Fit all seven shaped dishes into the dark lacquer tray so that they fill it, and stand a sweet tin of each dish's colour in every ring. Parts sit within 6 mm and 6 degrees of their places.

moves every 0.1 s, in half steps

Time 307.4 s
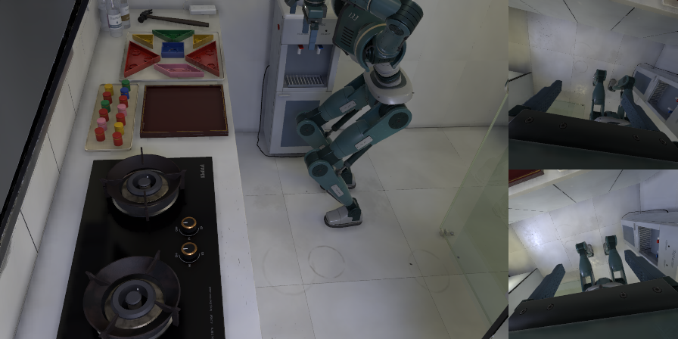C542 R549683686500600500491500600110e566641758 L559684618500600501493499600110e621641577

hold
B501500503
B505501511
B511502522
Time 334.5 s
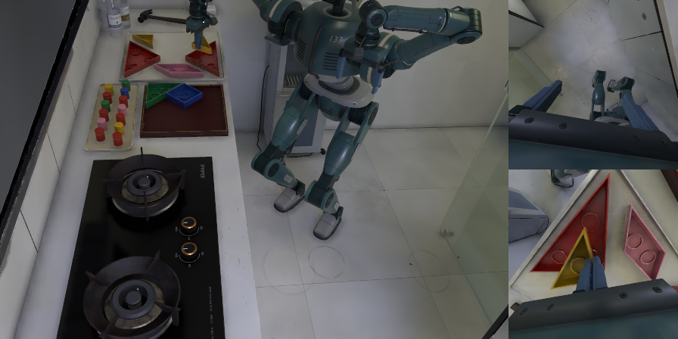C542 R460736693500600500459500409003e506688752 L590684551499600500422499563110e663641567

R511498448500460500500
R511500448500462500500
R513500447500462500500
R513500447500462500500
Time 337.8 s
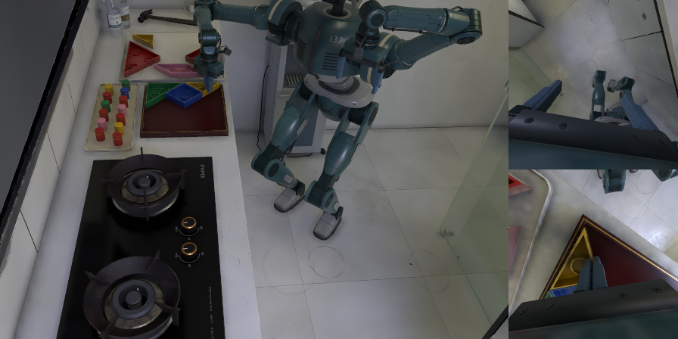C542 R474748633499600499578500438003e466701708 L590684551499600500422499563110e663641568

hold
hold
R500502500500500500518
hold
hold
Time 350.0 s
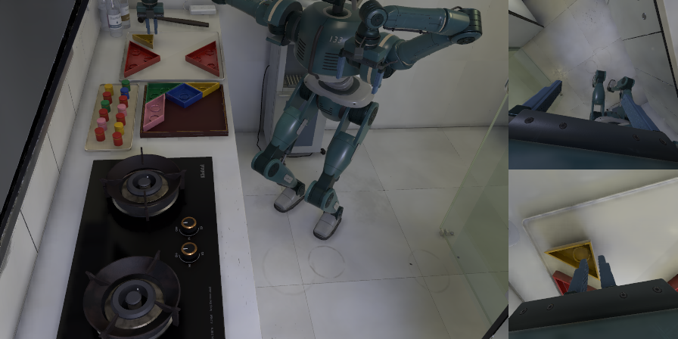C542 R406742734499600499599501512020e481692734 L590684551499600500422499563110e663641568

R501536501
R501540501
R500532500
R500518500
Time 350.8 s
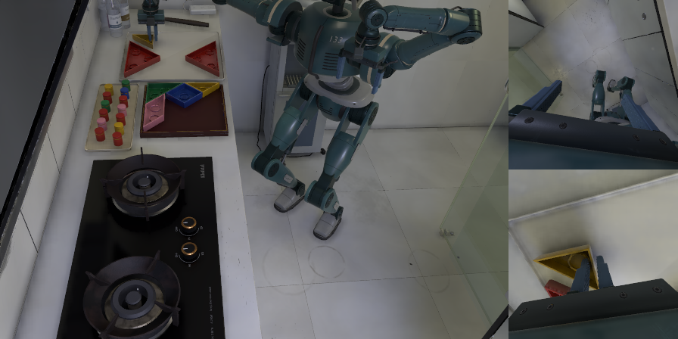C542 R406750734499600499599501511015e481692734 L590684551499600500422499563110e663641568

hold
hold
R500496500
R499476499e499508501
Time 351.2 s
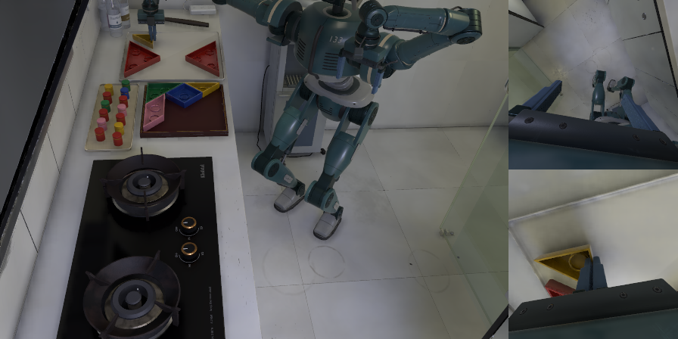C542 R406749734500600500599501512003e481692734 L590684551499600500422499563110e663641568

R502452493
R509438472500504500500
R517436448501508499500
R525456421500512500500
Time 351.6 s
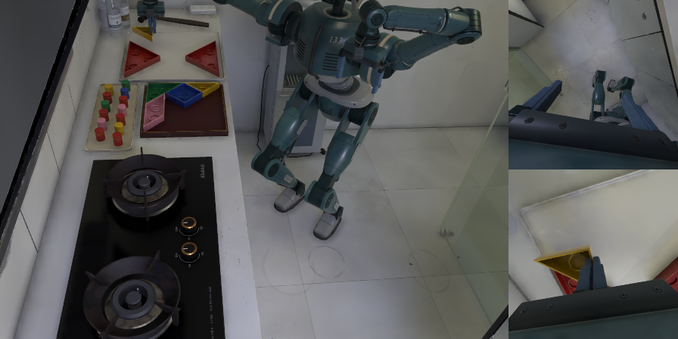C542 R408737726500600500600500508003e482692735 L590684551499600500422499563110e663641568

R531480405500514500500
R532496398499516499500
R534500393499518499500
R534502393499518499500
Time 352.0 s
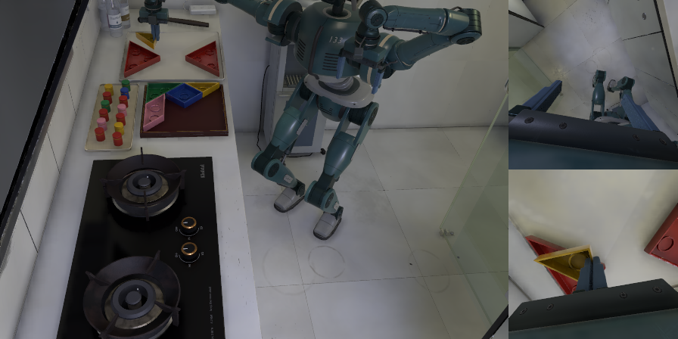C542 R415735704500600500600500495003e483692736 L590684551499600500422500563110e663641568

R532500395500518500500
R532500395500518500500
R532500395499520501500
R532500398497520500500
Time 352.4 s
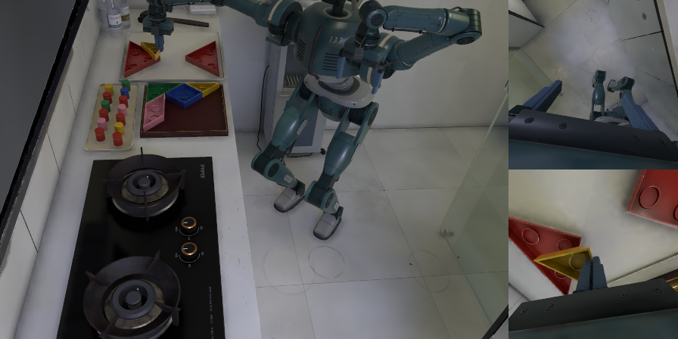C542 R422736681499600500598501481003e479693732 L590684551499600500422500563110e663641568

R532500395499520499500
R532500395500520500500
R532500395500522500500e466510450
R531498396500522500500e466506444
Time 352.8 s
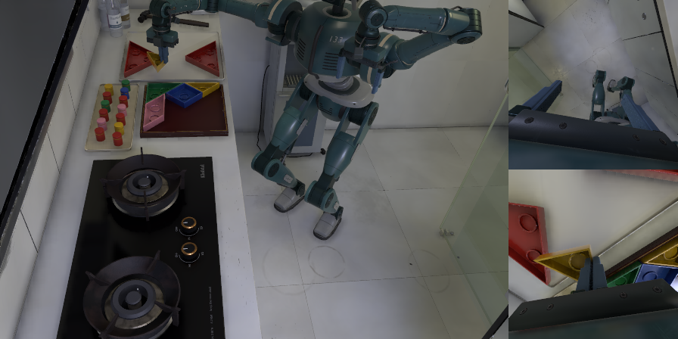C542 R430735659500600500594500466003e472696721 L590684551499600500422500563110e663641568

R531500399500520500500e468508440
R534500396500518500500e469508433
R534498396499518501500
R532498395499518501500
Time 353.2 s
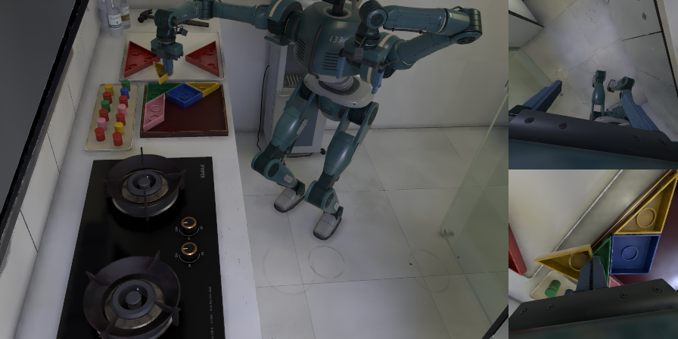C542 R437735637500600500589500454003e465697707 L590684551499600500422499563110e663641567

R532500395499518499500
R531500396500518500500
R531500396500518500500
R532502398499516501500
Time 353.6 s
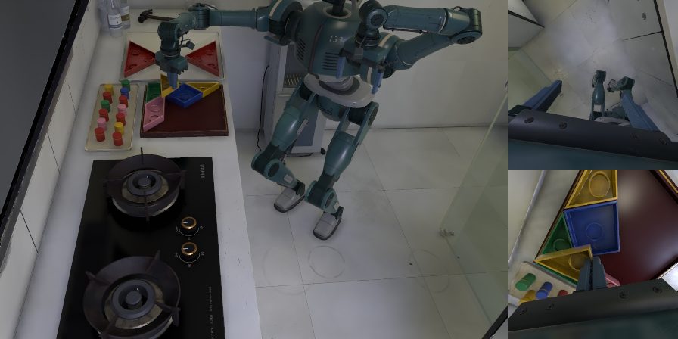C542 R444735614501600500582500442003e462699687 L590684551499600500422500563110e663641568

R531506405499512501500
R525512424500508500500
R515516447500506500500
R506512475
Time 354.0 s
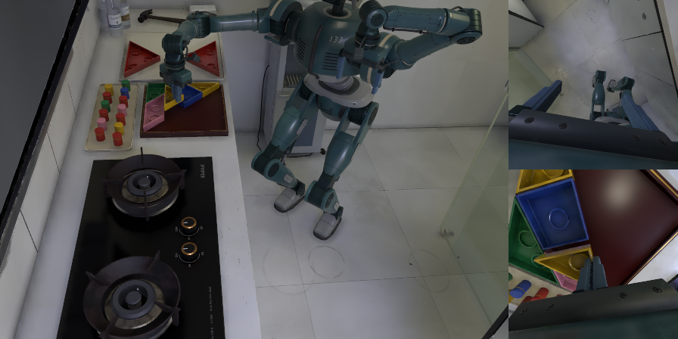C542 R449738599500600500578500438003e462700672 L590684551499600500422500563110e663641568

hold
hold
R500500500
R500502500
R501508501
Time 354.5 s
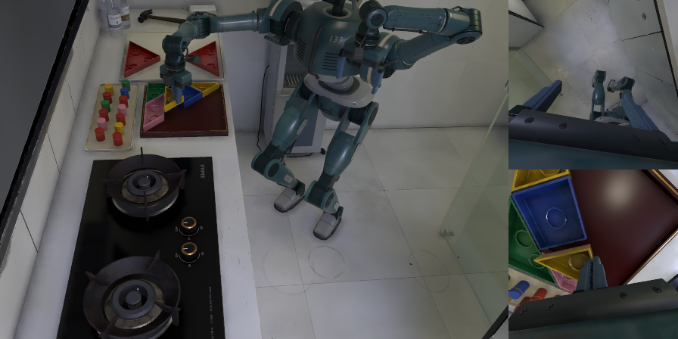C542 R449739599500600500578500438003e462701671 L590684551499600500422499563110e663641567

R500516503
R498522504
R497524503
R497522503
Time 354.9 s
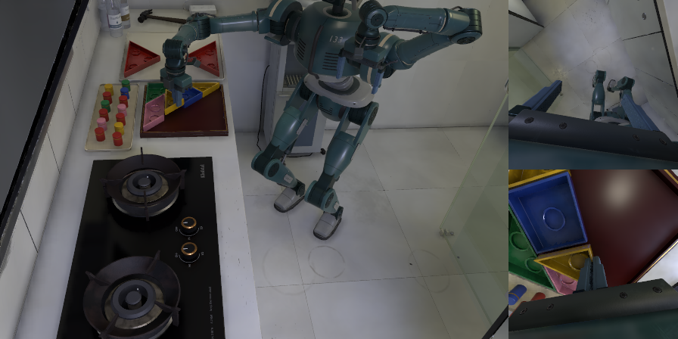C542 R449743600500600500578500438003e462702673 L590684551499600500422499563110e663641567

R498522504
R498520504
R498518504
R497510503
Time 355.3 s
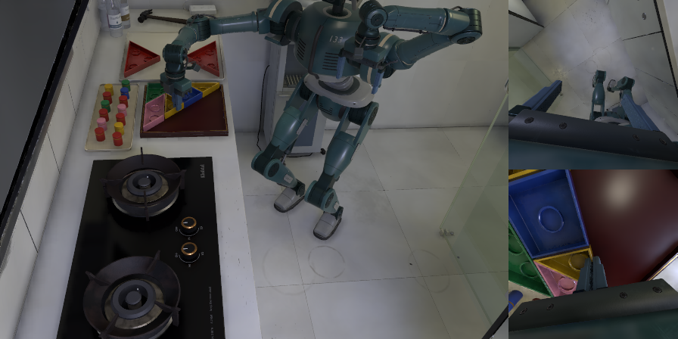C542 R448747600500600500578500438003e462704674 L590684551499600500422499563110e663641567

R499504501
hold
hold
R500502500500500500518
hold
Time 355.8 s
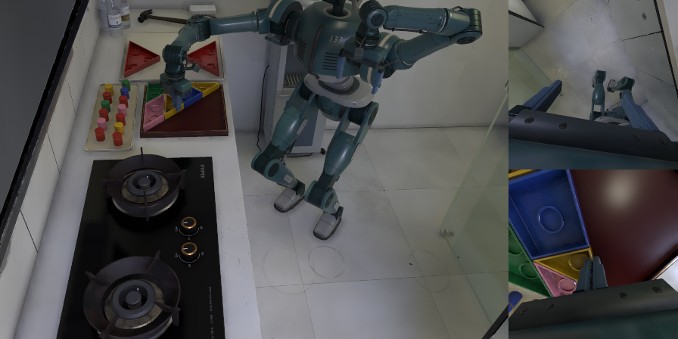C542 R448748601500600500578500438004e462704674 L590684551499600500422499563110e663641567

hold
hold
hold
hold
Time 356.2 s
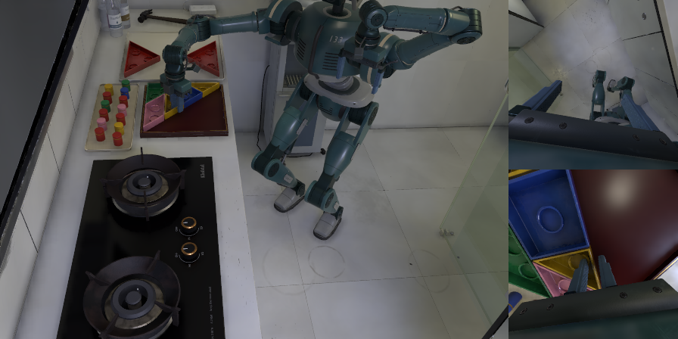C542 R448748601500600500578500438021e462704674 L590684551499600500422499563110e663641567

R500488500
R500466500
R492454518
R476458550
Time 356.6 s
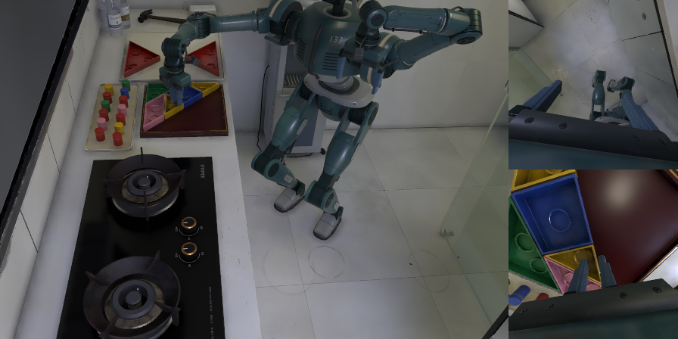C542 R447741603500600500578500438021e462702675 L591684551499600500422499563110e663641567

R463472577
R458486590
R457496594
R457500594
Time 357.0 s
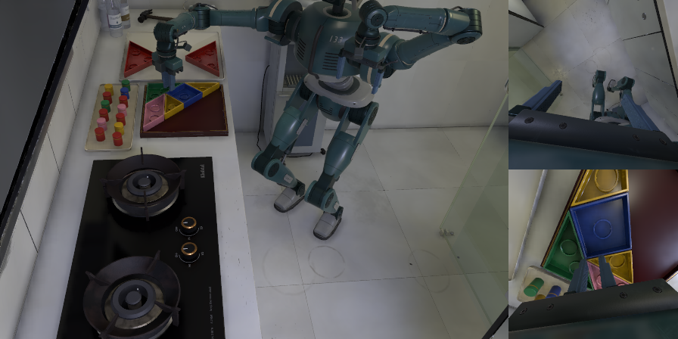C542 R437738623500600500578500438021e462700690 L590684551499600500422499563110e663641567

R455500592
R457500591
R457500591
R457500594
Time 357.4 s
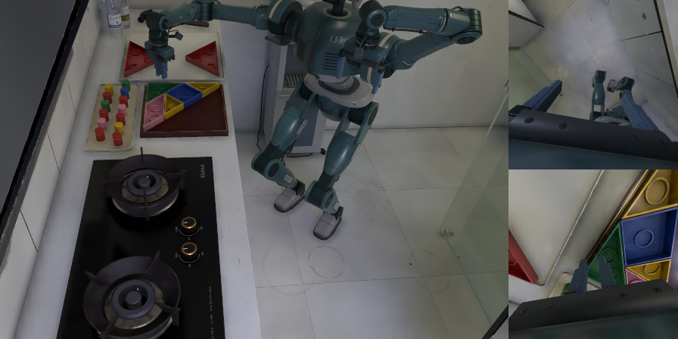C542 R428738642500600499578499438021e465699705 L590684551499600500422499563110e663641567

R457500591
R457500591
R457500591
R457500594
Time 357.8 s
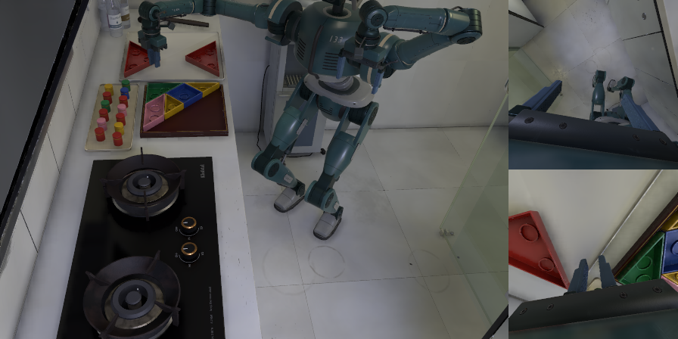C542 R418738662500600499578499438021e469697715 L590684551499600500422499563110e663641567

R457502591
R458504590
R466512574
R475520552
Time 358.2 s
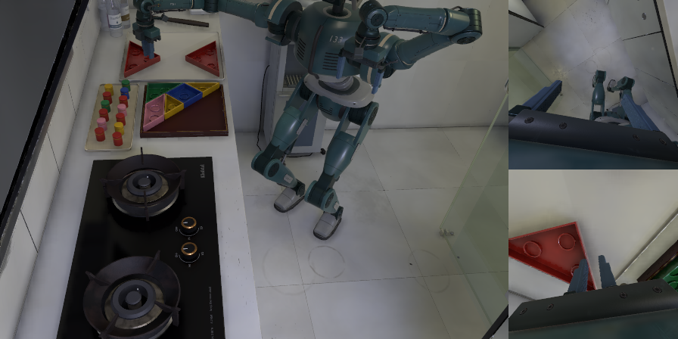C542 R410740680500600499578499438021e472696721 L590684551499600500422499563110e663641567

R485518531
hold
R499502501
hold
hold
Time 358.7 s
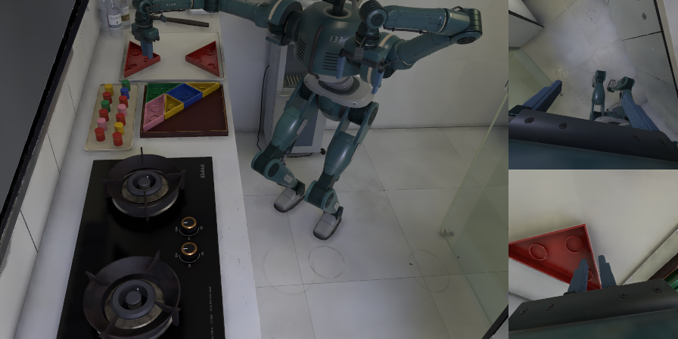C542 R409742682500600500578500438021e472696722 L590684551499600500422499563110e663641567

R500518500
R501536501
R501538501
R500532500
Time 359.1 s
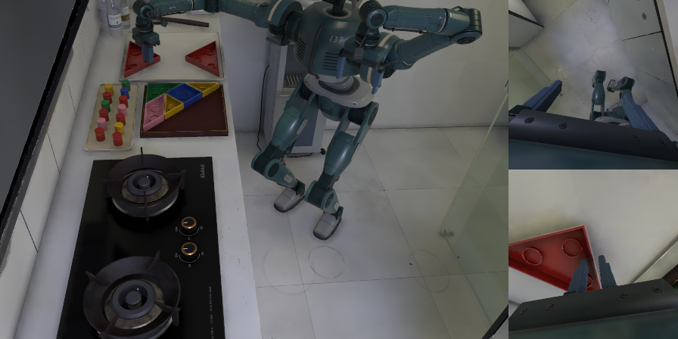C542 R409748682500600500578500438021e472697723 L590684551499600500422499563110e663641567

R500518500
hold
hold
R500500500500500500479
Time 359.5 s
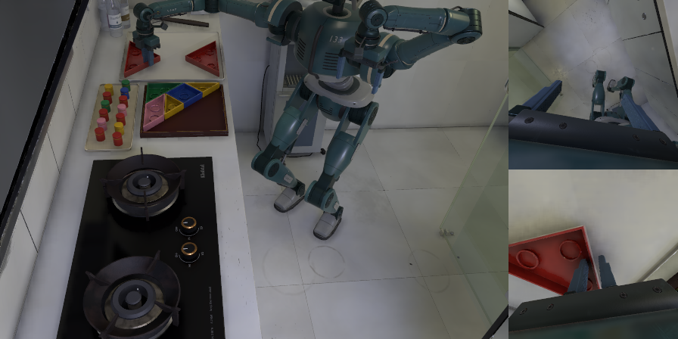C542 R409750682500600500578500438021e473697723 L590684551499600500422499563110e663641567

hold
hold
hold
R501496499
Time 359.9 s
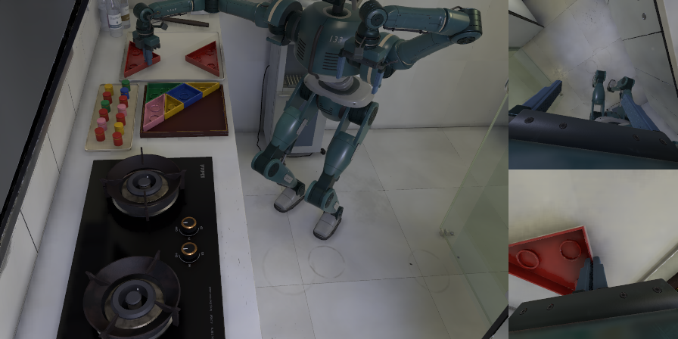C542 R409750682500600500578500438003e473697723 L590684551499600500422499563110e663641567

R500474497
R502448496500498500500
R513434476499488501500
R529436453499476501500
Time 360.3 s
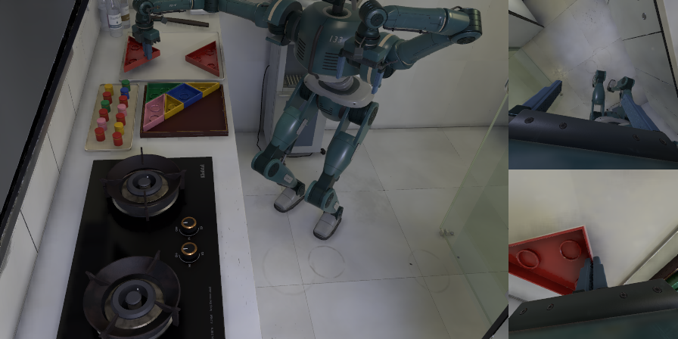C542 R410741680500600499580499440003e472696722 L590684551499600500422500563110e663641567

R543456435501468501500
R550478425501464501500
R550494422500462500500
R549498426500462500500e489498480 Le501500501
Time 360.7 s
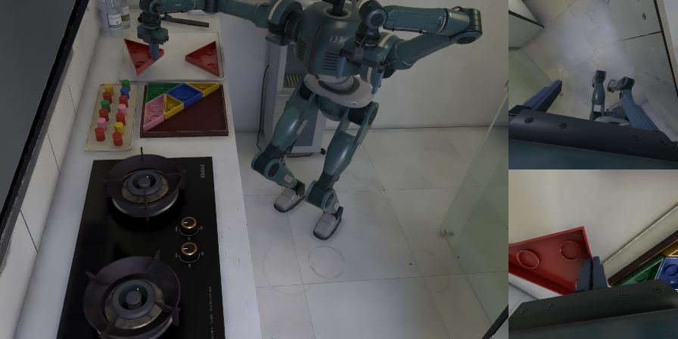C542 R420736665500600499593500463003e471697719 L590684551499600500422500563110e663641567

R547498428500460500500
R546496432500462500500
R543500435500462500500
R543500435500462500500
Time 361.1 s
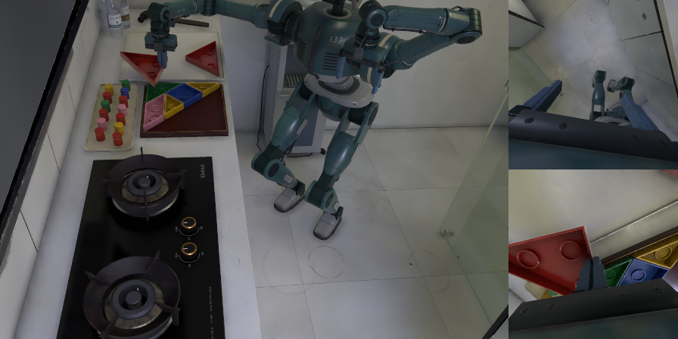C542 R430736650500600500600500492003e468697713 L590684551499600500422499563110e663641568

R543498435500462500500
R543498435499462501500
R541498436499462501500
R541498436500462500500
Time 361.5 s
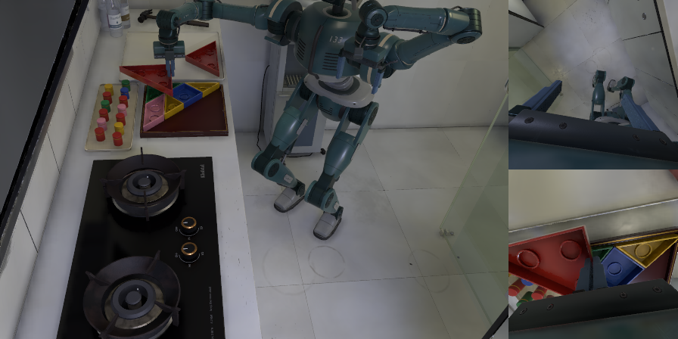C542 R440736636500600499598500521003e465698705 L590684551499600500422500563110e663641568

R543498435500464500500
R544498433499464501500
R544498433499462501500
R546498432499462501500e491496445
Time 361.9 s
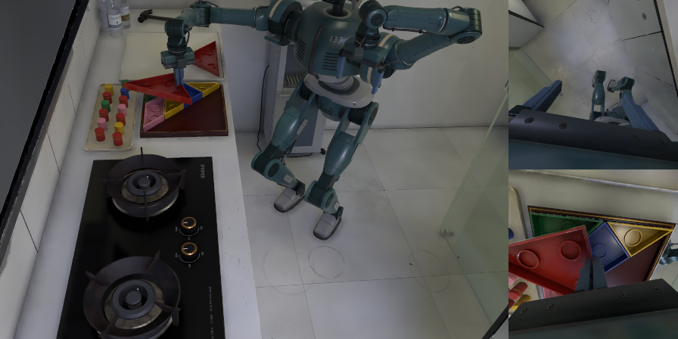C542 R449735622501600500588500547003e462700694 L590684551499600500422500563110e663641568

R547498428499462501500
R550498422499462501500
R553500419499462501500
R553504419499466501500
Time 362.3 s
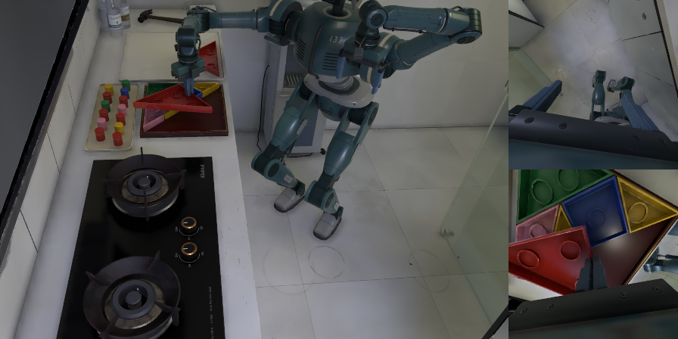C542 R460736606500600500571500570003e462700679 L590684551499600500422500563110e663641568

R541510436499476501500
R529516455500486500500
R515512478
R506504492
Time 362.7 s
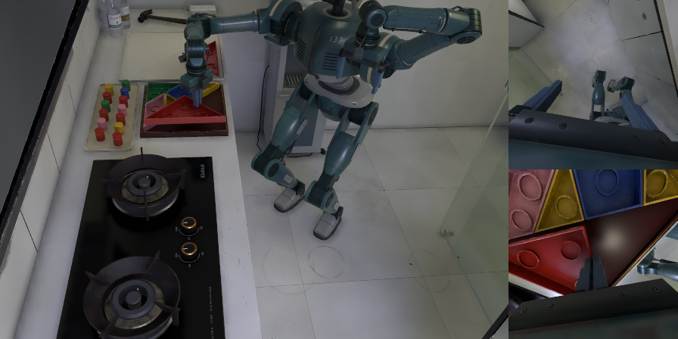C542 R467738595501600500562499579003e463701668 L590684551499600500422500563110e663641568

hold
R500498500499500501500
R499500501
R496508501497500503500
R496516501496500501500
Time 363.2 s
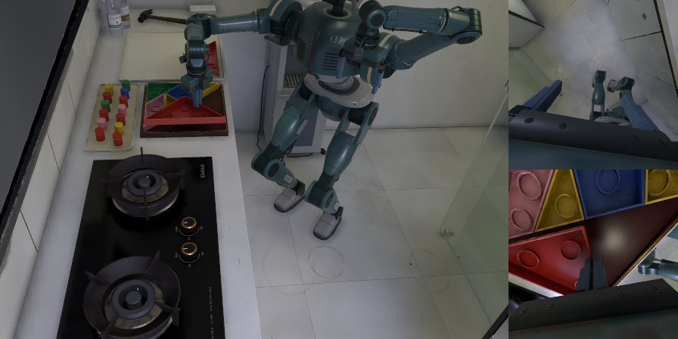C542 R467739595500600499562501578003e463701669 L590684551499600500422499563110e663641568

R497520503
R500520503499500501500
R500522503
R497522503
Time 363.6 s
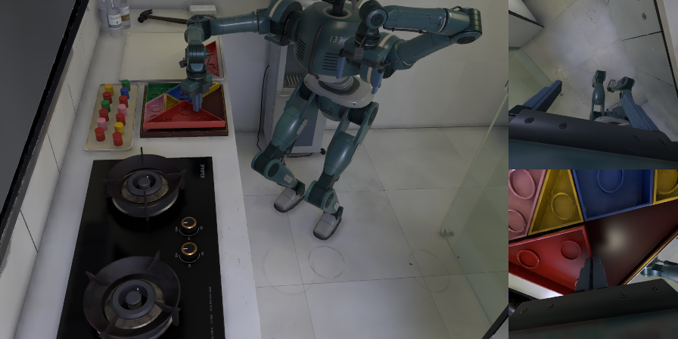C542 R466743596500600498562502578003e463703671 L590684551499600500422499563110e663641568

R496520501
R497518500
R500510500
hold
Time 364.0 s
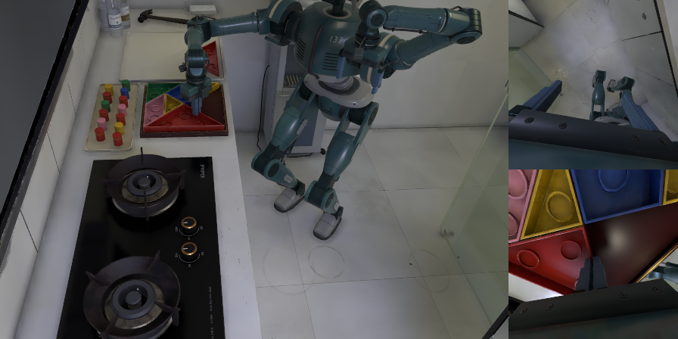C542 R466748596499600499562502578003e463705671 L590684551499600500422499563110e663641568

hold
R500500500500500500517
hold
hold
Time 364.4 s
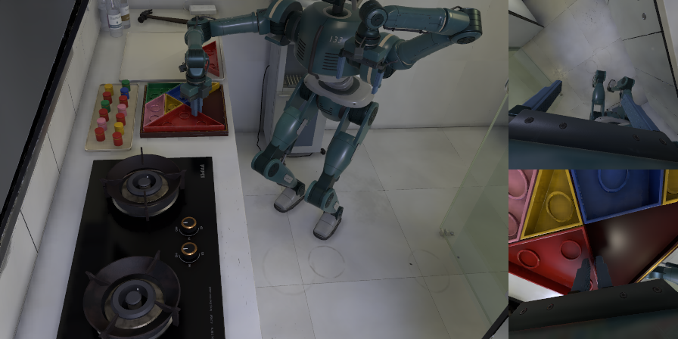C542 R466748596499600499562501578013e463705671 L590684551499600500422499563110e663641568

hold
hold
hold
R500488500
R500466500
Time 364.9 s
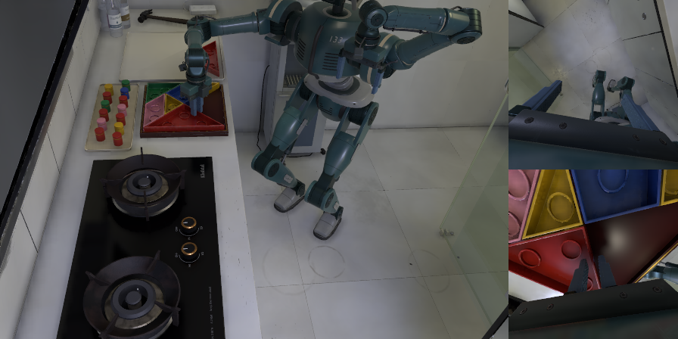C542 R466746596499600499562502578020e463704671 L590684551499600500422499563110e663641568

R504452521500504500500
R508456558500510500500
R511472589500514500500
R513486604501518499500
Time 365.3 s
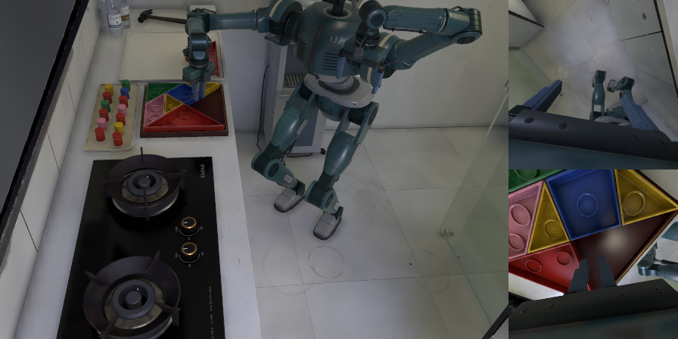C542 R467738610499600498568502573020e462701681 L590684551499600500422499563110e663641568

R516496606501522499500
R514500605501524499500
R513502606501524499500
R514502608501524499500
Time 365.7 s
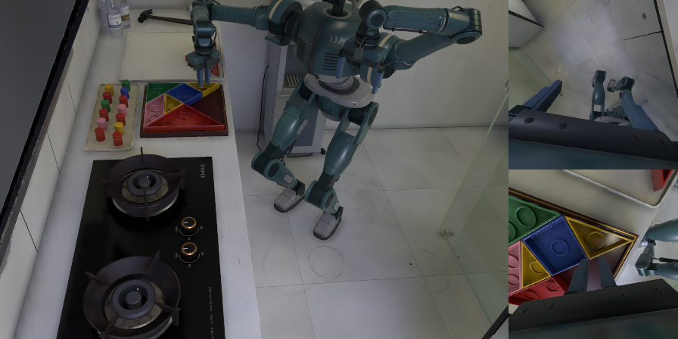C542 R470738632499600499580502560020e464700703 L590684551499600500422499563110e663641568

R514500608501526499500
R514500605501526499500
R514500605501526499500
R514500608501526499500
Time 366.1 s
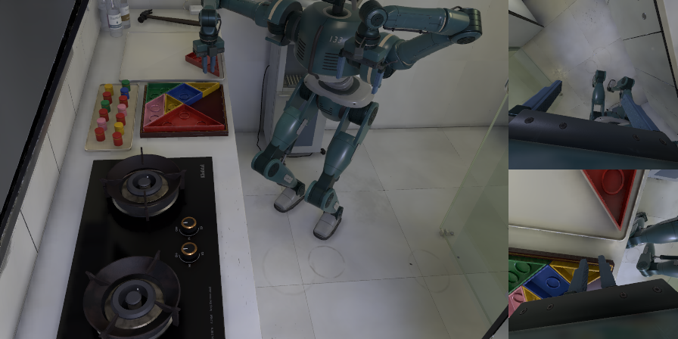C542 R473738655499600499590501544020e475694727 L590684551499600500422499563110e663641568

R513500606500526500500e591472601
R514500605500526500500
R513500604500524497500
R513500606501522499500
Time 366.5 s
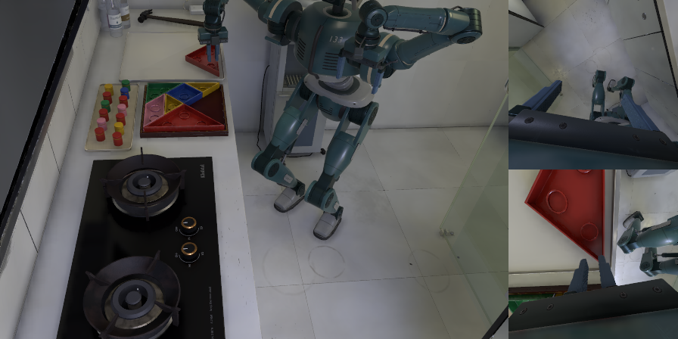C542 R476738678500600499596500527020e497688748 L590684551499600500422499563110e663641568

R514500605501522499500
R513504604500522500500e622494544
R512510588500516500500
R508520561501510499500
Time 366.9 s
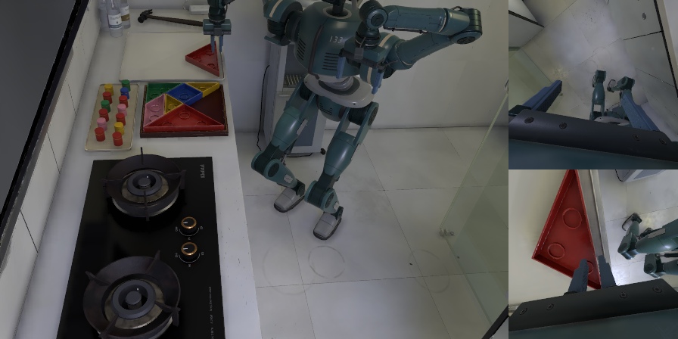C542 R478740698500600499599501513020e523686758 L591684551499600500422499563110e663641568

R503520535503506500500
hold
hold
hold
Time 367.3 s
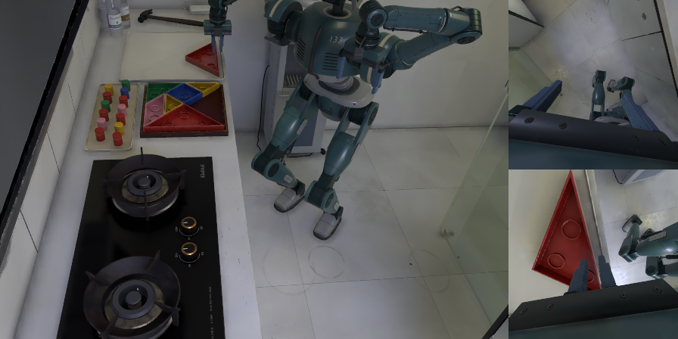C542 R479742701500600500599500511020e527686759 L590684551499600500422499563110e663641568

R499516501
R499534501
R500538503499500499500
R500530500
